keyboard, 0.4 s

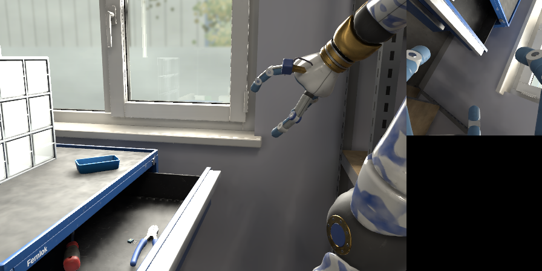R 158 105 758, -52 67 53, 13 -55 82, 113, tips 0 -67 148, 55 32 148, -55 32 148. Camera 440, 0 21 98, 100 -1 0

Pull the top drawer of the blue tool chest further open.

> a43 f30 w1 i2 q14 l7 z17
